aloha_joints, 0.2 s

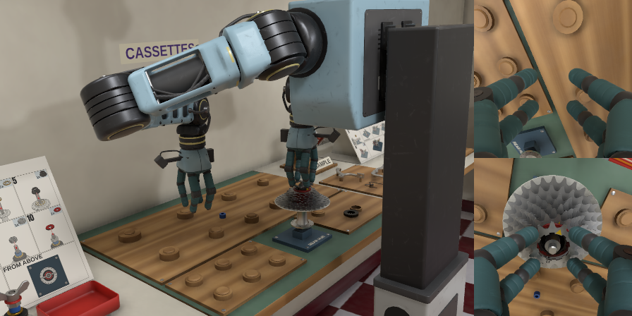R joints 71 31 -104 139 60 -88 3, 234 -59 156, 0 0 -100, -31 95 0, 28, tips 19 -21 131, 19 23 131, -19 23 131, -19 -22 131. L joints 62 54 -88 123 -115 82 51, 374 169 132, 0 0 -100, 94 -33 0, 29, tips 19 23 131, 19 -23 131, -19 -23 131, -19 23 131. Torso joints 863. Base. Camera -427 887 530, 66 -71 -27, -74 -67 -4
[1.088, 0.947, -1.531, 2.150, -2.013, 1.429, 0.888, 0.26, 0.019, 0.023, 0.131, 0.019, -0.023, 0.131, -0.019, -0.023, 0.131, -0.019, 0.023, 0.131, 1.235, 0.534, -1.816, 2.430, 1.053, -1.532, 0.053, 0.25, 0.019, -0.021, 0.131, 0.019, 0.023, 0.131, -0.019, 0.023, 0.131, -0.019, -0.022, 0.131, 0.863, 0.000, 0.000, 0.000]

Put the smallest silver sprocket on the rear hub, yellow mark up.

[1.088, 0.947, -1.531, 2.152, -2.014, 1.429, 0.890, 0.26, 0.019, 0.023, 0.131, 0.019, -0.022, 0.131, -0.019, -0.023, 0.131, -0.019, 0.022, 0.131, 1.229, 0.535, -1.823, 2.424, 1.042, -1.525, 0.049, 0.11, 0.019, -0.012, 0.128, 0.019, 0.009, 0.126, -0.019, 0.008, 0.126, -0.019, -0.008, 0.126, 0.863, 0.000, 0.000, 0.000]
